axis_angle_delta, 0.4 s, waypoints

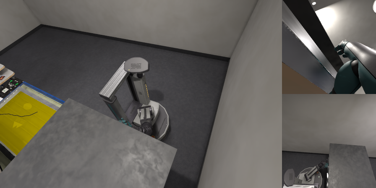R 154 -423 1034, -48 -82 31, -17 44 88, 93, tips 15 -37 105, 21 124 105, 4 125 109, -12 125 106, -32 123 78. Camera 522 -560 1871, -38 45 -81, 87 46 -16

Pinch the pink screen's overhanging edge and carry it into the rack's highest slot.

position: 5.7 7.5 0.2; rotation: 0.43 -0.81 -0.40 0.1; thumb: -0.1 0.0 0.0; index: 0.0 -0.1 0.0; middle: 0.0 0.0 0.0; ring: 0.0 -0.1 0.1; little: 0.1 -0.3 0.4
